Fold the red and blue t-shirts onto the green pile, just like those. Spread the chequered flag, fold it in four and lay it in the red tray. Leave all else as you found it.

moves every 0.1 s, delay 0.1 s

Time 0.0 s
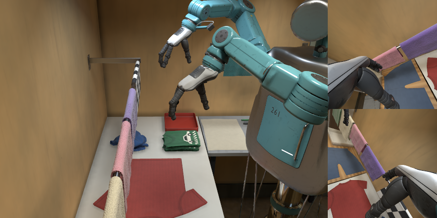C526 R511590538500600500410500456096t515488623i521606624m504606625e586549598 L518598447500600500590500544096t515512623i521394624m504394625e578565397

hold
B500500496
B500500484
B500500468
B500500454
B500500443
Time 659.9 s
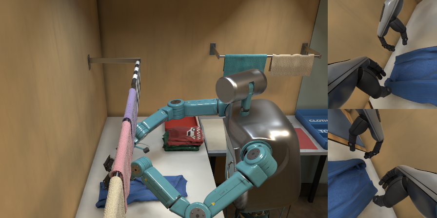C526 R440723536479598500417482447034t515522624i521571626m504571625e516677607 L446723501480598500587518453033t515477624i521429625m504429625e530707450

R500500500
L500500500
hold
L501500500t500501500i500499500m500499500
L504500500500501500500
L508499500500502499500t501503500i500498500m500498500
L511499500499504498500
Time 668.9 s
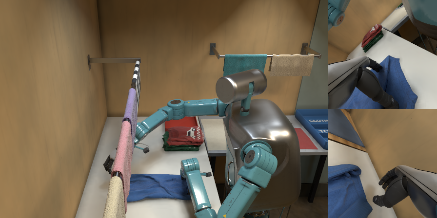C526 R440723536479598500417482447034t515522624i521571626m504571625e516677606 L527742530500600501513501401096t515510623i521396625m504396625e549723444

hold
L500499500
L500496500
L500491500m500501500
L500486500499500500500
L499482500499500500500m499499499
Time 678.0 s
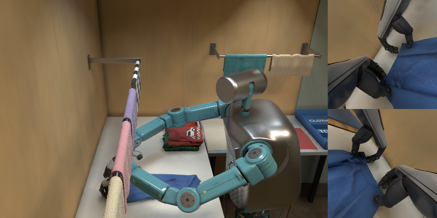C526 R439741542500600500410500456029t515525624i521568625m504569625e517684598 L439742511500600500590500457028t515475624i521432625m504431625e523703466

R499504500t501499501i500499500m500499500 L500503500t500499500i500501500
Rt501505499i500497499m500498499 Lt500495499i500503499m500502500
Rt500496501i500503501m500501500 Lt501494499i500505499m500502500
R500503501t500497501 Lt501490497i500507498m500504499
Rt501504500i500498500m500499500 L500503500t502484496i500510498m500505499
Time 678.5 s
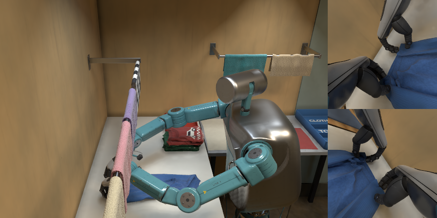C526 R439742542500600500410500456023t515528623i521565624m504567624e517685598 L440742511500600500590500457021t515471623i521436624m504433625e523703466

Rt502513497i499491498m500495499 Lm500505498
R500504501t502518494i499487496m500493498 L500502500t501493498m500503499
Rt501515496m500494499 Lt500500501i500501500m500502500
Rt500505499i500497500m500497500 L499502500t499503501i500500501m500500501
Rt500500501i500500501m500500501 Lt499504502i500499501
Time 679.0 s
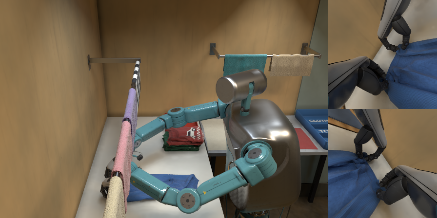C526 R439742542500600500410500456004t516540620i520557622m504562623e517685598 L440742511500600500590500456004t516460621i521443623m504438623e523704465

Rt500498501i500500501 L500503500t499505502i500499501m500500501
R500503500t499496502i500501501m500500501 Lt499505502i500498501
Rt499495502 Lt499505502
R500504501t499495502
Rt500494502i501501500
Lt499505501
Rt499494502i500502500m500501500 Li500498500
R501504501i500502501 L501504499i500499500m500499500
Rt500502500i500497499m500498499 Lt500498500i500503499m500501499
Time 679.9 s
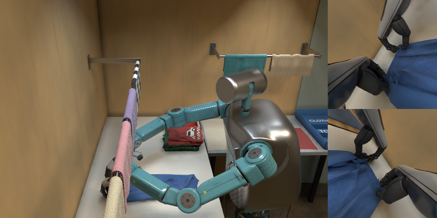C526 R439742542499600499410499456007t516539622i521561624m504562625e517685598 L440742511500600500590500456008t515463622i521441625m504438625e523704466

R501504502t501509497i500491497m500495498 L501503499t501492498i500507498m500503499
Rt501513495i499489496m500494498 L501503499t502486495i499511496m500506498
Lt501487495
Rt501511496i499492497 L500503500i499509497
R500503501i500491497m500498499 Lt501488496m500503499
R501503501m501497499 L501503499
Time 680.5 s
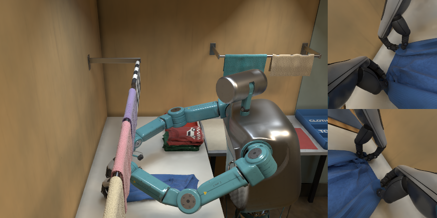C526 R440742542500600500410499456000t516542621i520557624m504557623e517685599 L440742511500600500590500456001t516459622i520444624m504441624e524704465

R501504501t501511496 L501504499t502487495i500510496m500504499
R501504501i499490497
Rt501511496 L501504499t502487495i500511496m500504499
R501504501m500496499
Rt501512495i499489496 Lm500504499
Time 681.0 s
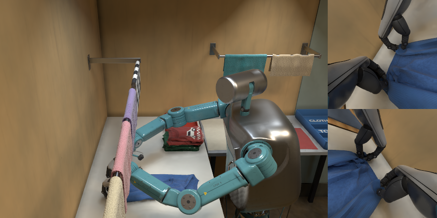C526 R440742542499600499410499456000t516543622i521558624m505557623e517685600 L440742511500600500590500457000t516458622i522444624m504443624e524704465

L501504500t501487495
Rm500496499 Li498512496
Lt501486495
hold
Rt502513495i500488496 Li500513495m501504498
Rm500496498 Lt502485494i500513495
hold
R501503501 L501503499
R501502501 L501501499
R502499501 L502498500
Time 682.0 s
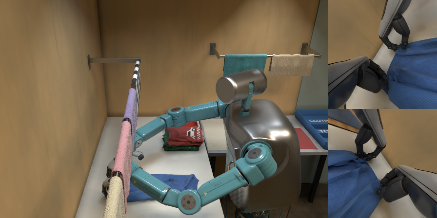C526 R440742542499600499410499456000t516542622i521557625m504556624e517685600 L441742511500600500590500457000t516458622i522444625m505444624e524705464

R503495501 L502495500
R503491501501499500500m500496499 L503491500
R504487500 L504487500
R505486499t501514494 L505486500
R506487500500500499500m500496498 L506486501
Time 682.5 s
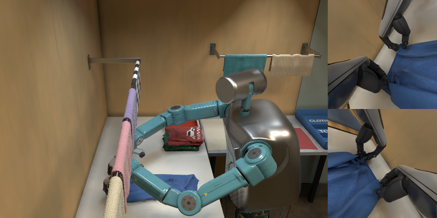C526 R442738542499600500410500455000t516542622i521557625m504555624e517683603 L442738510500600500590500457000t515458623i522444625m505444624e524704463

R506487500 L506486501
R507487500i499488495 L507487500
R508487500 L508488500500500499500
R508488501 L508488500
R508489500 L508489500
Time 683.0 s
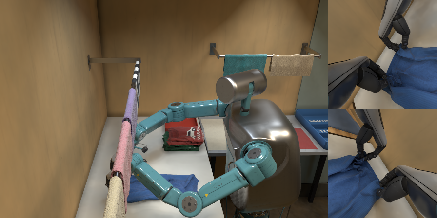C526 R446731542500600500410500456000t516542622i521557625m504554624e516680607 L446731511500600500590500457000t515458623i522444625m505444624e524704461

R507491500 L507490500
R506493500 L506493500
R504495500 L504495500
R502497500 L502498500
L501499500
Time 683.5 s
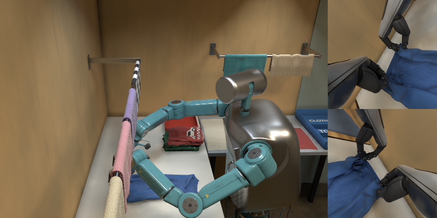C526 R449727542500600500410500456000t516542622i521557625m504554624e517679610 L449727511501600500590499456000t515458623i522444625m505444624e525703459

hold
hold
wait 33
R502499500500500501500 L501499500500499501500
R504497500 L503497501
R506495501500500502500 L506495501499500502500
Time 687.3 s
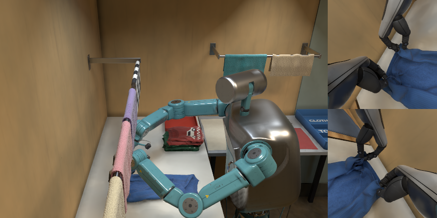C526 R449726542499600500411500455000t516542622i521557625m504554624e517679610 L450726511500600500590500457000t515458623i522444625m505444624e525703459

R508493500500500503500 L509493501499500503500
R511491500500500504500e502494512 L511492501500500504500
R513490500500500505500 L513490501500500505500
R514489501500500505500 L514488501500500506500
R515488501500500505500 L515488501500500506500
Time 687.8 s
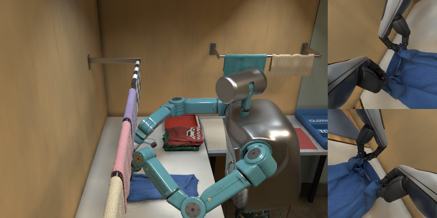C526 R454722542492600500411493455000t516542622i521557625m504554624e518677615 L455722511493600499590506457000t515458622i522444625m505444624e527705456

R515487501500500506500 L514488501500500506500
R515488501500500506500 L514488501500500505500
R515488501500500504500 L515488502500500504500
R514488501500500503500 L514488501500500503500
R514488500 L514488501
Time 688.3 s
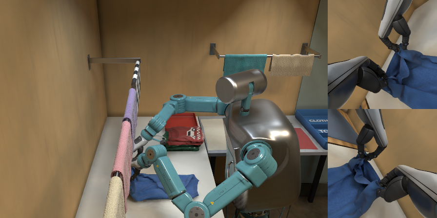C526 R462715543483599500412485456000t516542622i521557625m504554624e519675621 L462715512483599500589515457000t515458622i522444625m505444624e530708452

R514488501500500501500 L514488501500500501500
R514487501500500501500 L514487502
R514487501 L514488502499500501500
R514488502500500501500e501491505 L514488501
R514489502 L514488501500500501500
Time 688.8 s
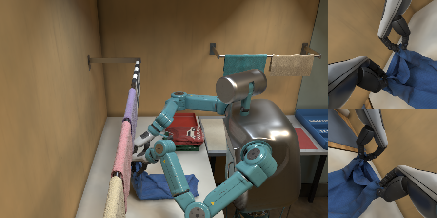C526 R469709543481598500412483456000t516542622i521557625m504554624e520673624 L469709512480598499589517457000t515458622i522444625m505444624e530707450

R514489501 L514488501
R514489501500500500500 L515488501
R515489501500500499500 L515489501500500499500
R515489501500500498500 L515490502500500497500
R515489501500500496500 L514490501500501496500
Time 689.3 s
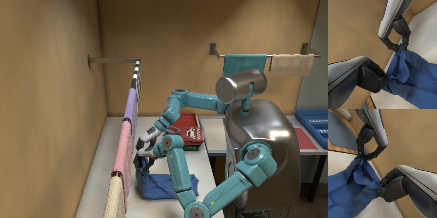C526 R477703544480598500412482456000t516542622i521557625m504554624e521669627 L477703513480598500589518458000t515458622i522444625m505444624e529706450

R515490502501500496500 L515490501500501496500e495491501
R515491501501500496500 L515490502500500496500e494487497
R514491501500500496500 L514491502500500496500e494484494
R512493501500500496500 L512493501500500497500e495485494
R510494501 L510494500500500498500e496488495
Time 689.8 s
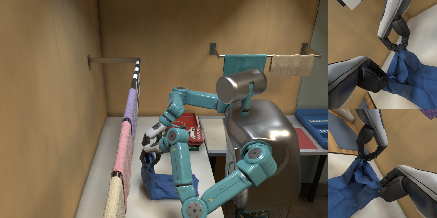C526 R485698545487599500411488456000t516542622i521557625m504554624e521666628 L485698513487599500589512457000t515458622i522444625m505444624e526701450

R508496500500500498500 L508496500500500498500e497491496
R505497500 L505497500500500498500e498492496
hold
hold
hold
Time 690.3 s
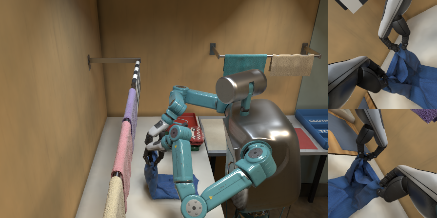C526 R488697545489599500411491456000t516542622i521557625m504554624e521664628 L488697514490599500590509457000t515458622i522444625m505444624e525696447

R500500500
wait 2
R500501500
Re502497501 L500501500e503498499
Le505497498
Re504495501 Le507495497
Re504496501 Le508495497
Re505494501 Le509494497
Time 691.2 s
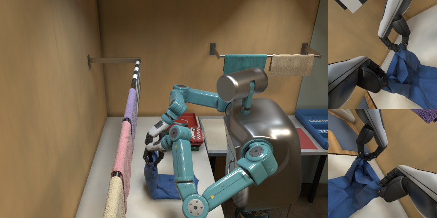C526 R488697545489599500411491456000t516542622i521557625m504554624e522663628 L488697513490599500590509457000t515458622i522444625m505444624e527695447

Re506493501 L500501500e511493497
R500501500e506492501 Le512491496
Re507491500 Le513490496
Re507490500 Le514489496
Re508490500 Le515488497
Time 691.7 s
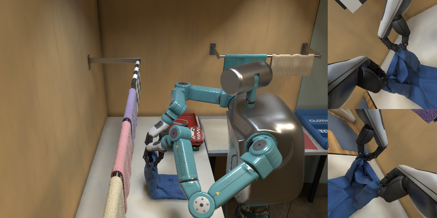C526 R488697545490599500411491456000t516542622i521557625m504554624e525659628 L488697514490599500590509457000t515458622i522444625m505444624e532691445

Re508490500 Le515487497
Re508489500 Le515487497
Re508488499 Le514487497
Re507489499 Le513486498
Re507490499 Le513486498
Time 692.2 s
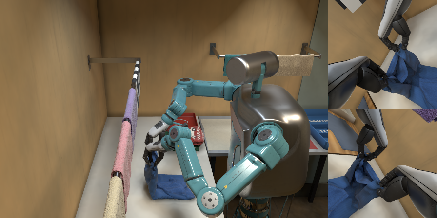C526 R488697545490599500411491456000t516542622i521557625m504554624e530652628 L488697514490599500590509457000t515458622i522444625m505444624e541683443

Re507489499 Le513486499
Re507488498 Le513486499
Re507488498 Le512485499
Re507489498 Le511485499
R500500500e507489498 Le511485500
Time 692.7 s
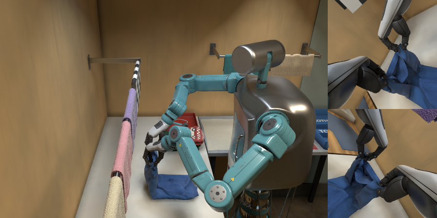C526 R488697545490599500411491456000t516542622i521557625m504554624e533646627 L488697514490599500590509457000t515458622i522444625m505444624e548675442

Re507488498 Le511485500
R500499500e506488497 L500499500e510485501
Re505491498 Le508488501
Re504493498 L500499500e506490501
Re503494499 Le505492501
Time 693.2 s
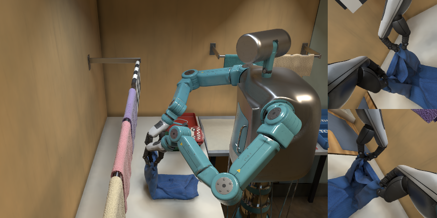C526 R488697545490599500411491456000t516542622i521557625m504554624e536641625 L488697513490599500590509457000t515458622i522444625m505444624e552669443

R500499500
Re502496499 Le502495500
R500499500
hold
hold
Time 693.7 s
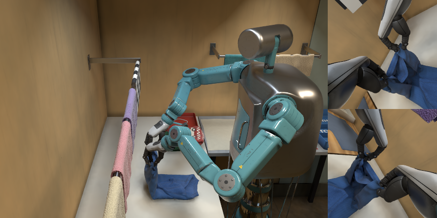C526 R488697545489599500411491456000t516542622i521557625m504554624e537639625 L488697514490599500590509457000t515458622i522444625m505444624e553666443

hold
hold
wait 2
R502499500 L502499500
R504500500 L505499500
R508500500500500499500 L508500500500500499500
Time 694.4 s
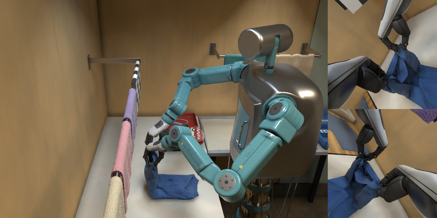C526 R488697545489599500411491456000t516542622i521557625m504554624e537639625 L488697514490599500590509457000t515458622i522444625m505444624e553666443

R510500501500500498500 L510501500
R513501501500500498500 L513501501500500498500
R515502501500500498500 L515501501500500498500
R516502501500500498500 L516502501500500497500
R517502501500500497500 L517503501500500497500
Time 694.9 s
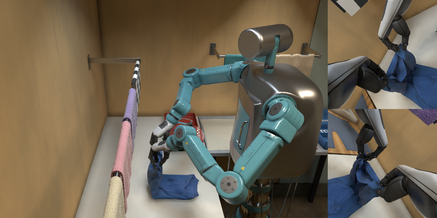C526 R495697545493600500411493456000t516542622i521557625m504554623e538640627 L496697514493600500590506457000t515458622i522444625m505444624e556667441

R517503501500500497500 L517503501500500497500
R516503501500500497500 L516503501
R516504500 L516503501500500498500
R516505501500500498500e502500502 L516504501500500497500
R515506501500500497500 L515506500
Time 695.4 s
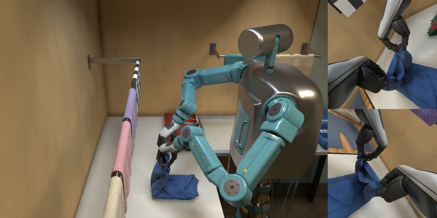C526 R503699545497600500410497456000t516542622i521557625m504554623e539642628 L503699514496600500590503457000t515458623i522444625m505444624e558669440

R514506501 L515507500500500498500
R516509500500499498500 L515508501500500498500
R515509500500499498500 L515509501500500497500
R515510501500500497500 L515511501
R514511501 L515511501500500498500
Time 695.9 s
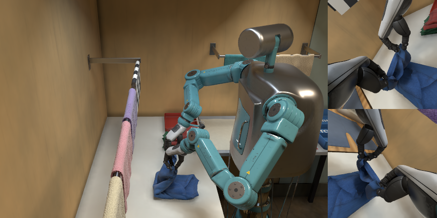C526 R511703546501600500411500455000t516542622i521557625m504554623e541644629 L511703514501600500590499457000t515458623i522444625m505444624e562671439

R514511501500500498500 L514511501500500498500
R514512500500500498500 L513512500500500498500
R513512500500500498500 L513512500500500498500
R512512500501500498500 L512512500500500498500
R511512501501500498500 L512512501500500497500
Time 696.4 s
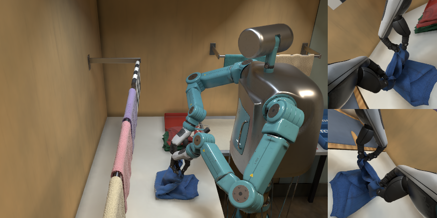C526 R519709546504600500411504455000t516542622i521557625m504554623e543648630 L519709515504600500590496457000t515458623i522444625m505444624e567673438

R511513500500500498500 L511513500
R512513500500500497500 L511513500500500498500
R511513500e502505499 L511513500500500498500
R511514500500500498500e503506499 L511514500500500498500
R510515500500500498500e504507500 L510515500500500498500
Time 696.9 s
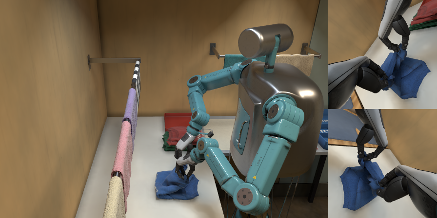C526 R525716546508600500411507455000t516542622i521557625m504554623e545652629 L525716515508600500590493457000t515458623i522445625m505444624e571675437

R509515500500500498500e504508499 L509515501500500498500
R509515500500500498500e504508499 L509515500500500498500
R508515500500500498500e504508499 L508515500500501498500
R508515500500500498500e504507499 L508516500500500498500
R507516500500500498500 L507516500500500498500
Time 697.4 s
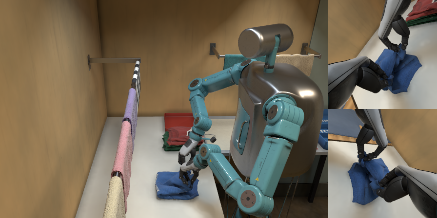C526 R530724546512599500411511456000t516542622i521557624m504554623e547656629 L530724515512599500590489457000t515458623i522445625m505444624e575677437

R506516500 L506516501
R506516501500500498500 L506516500500500498500
R505515501 L505515500
R504514500 L504513500
R503511500500500499500 L503511500501500499500e501500499
